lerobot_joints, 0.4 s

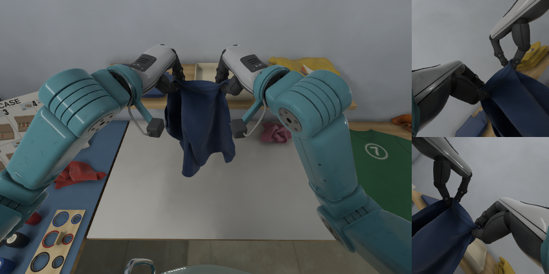R joints 35 11 -32 133 8 -80 23, 472 -37 507, 58 27 -77, 69 33 64, 0, tips 15 33 123, 22 47 125, 5 46 124. L joints 43 28 -39 135 14 -75 38, 473 61 508, 58 -27 -77, -70 32 -64, 0, tips 16 -36 124, 21 -48 125, 6 -47 125. Torso joints 499. Base. Head 0 50. Camera 99 0 752, 65 0 -76, 0 -100 0
{"right_j1.pos": 35.3, "right_j2.pos": 11.3, "right_j3.pos": -31.8, "right_j4.pos": 133.3, "right_j5.pos": 7.8, "right_j6.pos": -79.7, "right_j7.pos": 22.8, "right_grip.pos": 0, "right_thumb_x.pos": 15.0, "right_thumb_y.pos": 33.0, "right_thumb_z.pos": 123.4, "right_index_x.pos": 22.0, "right_index_y.pos": 47.0, "right_index_z.pos": 124.5, "right_middle_x.pos": 5.0, "right_middle_y.pos": 46.2, "right_middle_z.pos": 123.8, "left_j1.pos": 43.1, "left_j2.pos": 27.6, "left_j3.pos": -38.9, "left_j4.pos": 135.0, "left_j5.pos": 14.2, "left_j6.pos": -75.0, "left_j7.pos": 38.2, "left_grip.pos": 0, "left_thumb_x.pos": 16.1, "left_thumb_y.pos": -36.2, "left_thumb_z.pos": 124.1, "left_index_x.pos": 21.4, "left_index_y.pos": -48.2, "left_index_z.pos": 125.0, "left_middle_x.pos": 5.7, "left_middle_y.pos": -47.1, "left_middle_z.pos": 124.7, "t1.pos": 498.7, "forward.pos": 0.0, "left.pos": 0.0, "turn_left.pos": 0.0, "pan.pos": 0.0, "tilt.pos": 49.7}

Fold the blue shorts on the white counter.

{"right_j1.pos": 36.9, "right_j2.pos": 11.2, "right_j3.pos": -30.9, "right_j4.pos": 129.0, "right_j5.pos": 9.2, "right_j6.pos": -76.7, "right_j7.pos": 22.0, "right_grip.pos": 0, "right_thumb_x.pos": 17.1, "right_thumb_y.pos": 54.3, "right_thumb_z.pos": 115.5, "right_index_x.pos": 18.5, "right_index_y.pos": 31.4, "right_index_z.pos": 116.6, "right_middle_x.pos": 5.0, "right_middle_y.pos": 40.8, "right_middle_z.pos": 120.8, "left_j1.pos": 44.4, "left_j2.pos": 27.0, "left_j3.pos": -38.6, "left_j4.pos": 130.4, "left_j5.pos": 15.3, "left_j6.pos": -71.9, "left_j7.pos": 36.9, "left_grip.pos": 0, "left_thumb_x.pos": 17.3, "left_thumb_y.pos": -58.5, "left_thumb_z.pos": 114.8, "left_index_x.pos": 19.1, "left_index_y.pos": -32.9, "left_index_z.pos": 117.8, "left_middle_x.pos": 5.2, "left_middle_y.pos": -40.6, "left_middle_z.pos": 121.1, "t1.pos": 498.7, "forward.pos": -19.2, "left.pos": 0.0, "turn_left.pos": -0.1, "pan.pos": -0.1, "tilt.pos": 49.5}
